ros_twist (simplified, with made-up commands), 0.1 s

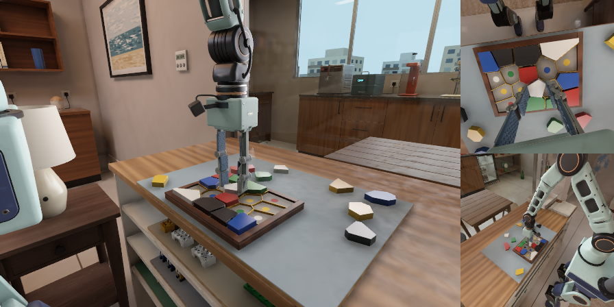R 434 49 60, 0 0 -100, -14 99 0, 43. Base. Camera 105 -328 271, 62 73 -29, 76 -66 -2

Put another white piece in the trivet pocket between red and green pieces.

twist: {linear: {x: 0.000, y: -0.002, z: -0.026}, angular: {x: 0.00, y: 0.00, z: -0.04}}
gripper: {position: 0.032}
cmd_vel: {linear: {x: 0.000, y: 0.000}, angular: {z: 0.00}}
